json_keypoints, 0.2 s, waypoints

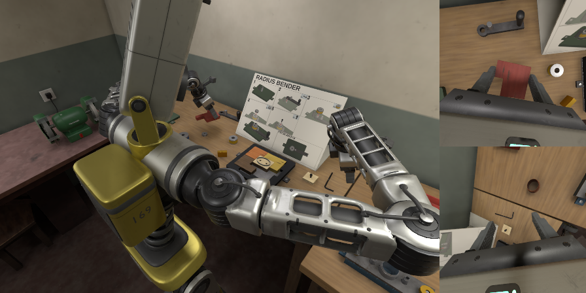R 463 -332 184, 39 -11 -91, -81 -51 -29, 78. L 521 316 114, 41 -4 -91, -31 -95 -10, 70. Base. Camera -163 -442 702, 54 57 -62, 69 -72 -6
{"right": {"points": [415.7, -319.2, 293.9, 502.8, -307.3, 198.7, 423.2, -356.8, 170.1]}, "left": {"points": [472.2, 321.3, 223.1, 507.4, 273.9, 109.4, 535.5, 358.9, 118.2]}, "base": [0.0, 0.0, 0.000]}

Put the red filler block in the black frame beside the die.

{"right": {"points": [415.6, -319.1, 293.8, 502.9, -307.2, 198.8, 423.4, -356.6, 170.0]}, "left": {"points": [459.8, 271.9, 227.0, 489.5, 230.5, 111.8, 524.1, 298.5, 121.9]}, "base": [0.1, 0.0, 0.000]}
